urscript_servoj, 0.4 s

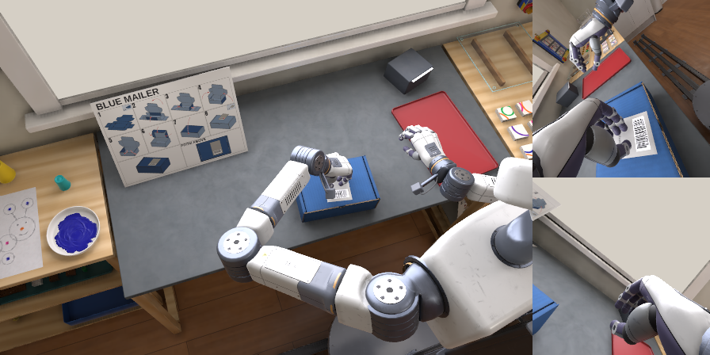R joints -2 44 -42 132 140 65 -105, 468 -199 152, 62 -7 -78, 78 -8 62, 19, tips 15 29 125, 21 64 125, 4 63 125, -12 64 121, -27 67 109. L joints 64 37 -86 98 92 -52 -42, 469 40 103, 0 0 -100, 7 100 0, 15, tips 15 -33 123, 21 -63 125, 4 -64 125, -12 -66 122, -27 -67 109. Torso joints 753. Base. Camera 21 509 1349, 40 -21 -89, -47 -88 0
servoj([-0.0302, 0.7656, -0.7285, 2.3028, 2.4417, 1.1328, -1.8397]) # right
rq_move(204) # right
set_thumb([0.015, 0.029, 0.125]) # right
set_index([0.021, 0.064, 0.125]) # right
set_middle([0.004, 0.063, 0.125]) # right
set_ring([-0.012, 0.064, 0.121]) # right
set_little([-0.027, 0.067, 0.109]) # right
servoj([1.1257, 0.6421, -1.5029, 1.7076, 1.6054, -0.9013, -0.7343]) # left
rq_move(214) # left
set_thumb([0.015, -0.033, 0.123]) # left
set_index([0.021, -0.063, 0.125]) # left
set_middle([0.004, -0.064, 0.125]) # left
set_ring([-0.012, -0.066, 0.122]) # left
set_little([-0.027, -0.067, 0.109]) # left
set_torso([0.753])
set_base([0.000, 0.000, 0.0000])

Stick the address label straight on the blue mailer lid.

servoj([-0.0283, 0.7627, -0.7282, 2.2994, 2.4426, 1.1351, -1.8397]) # right
rq_move(203) # right
set_thumb([0.014, 0.028, 0.125]) # right
set_index([0.022, 0.064, 0.125]) # right
set_ring([-0.012, 0.065, 0.122]) # right
set_little([-0.028, 0.066, 0.109]) # right
servoj([1.0923, 0.6921, -1.5459, 1.7854, 1.5527, -0.8441, -0.7010]) # left
rq_move(197) # left
set_thumb([0.015, -0.029, 0.124]) # left
set_index([0.021, -0.065, 0.125]) # left
set_middle([0.004, -0.066, 0.125]) # left
set_little([-0.028, -0.068, 0.109]) # left
set_base([0.000, 0.000, -0.0002])
